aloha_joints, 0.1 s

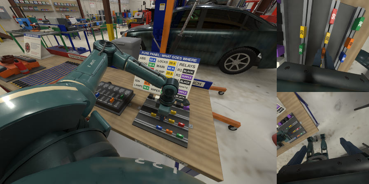R joints 153 35 -120 86 -42 105 -136, 393 -200 440, 0 0 -100, 0 -100 0, 110. L joints 101 43 -117 113 90 -69 -3, 408 173 44, 0 0 -100, -95 -31 0, 12. Torso joints 348. Base. Head 43 40. Camera 91 58 486, 56 52 -64, 68 -73 0
[1.757, 0.748, -2.036, 1.976, 1.566, -1.207, -0.055, 0.11, 2.671, 0.603, -2.093, 1.503, -0.731, 1.834, -2.367, 1.00, 0.348, 0.000, 0.000, 0.000, 0.751, 0.698]

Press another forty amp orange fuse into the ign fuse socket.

[1.757, 0.748, -2.036, 1.976, 1.566, -1.207, -0.054, 0.00, 2.671, 0.603, -2.093, 1.503, -0.731, 1.834, -2.367, 1.00, 0.348, 0.000, 0.000, 0.000, 0.749, 0.697]
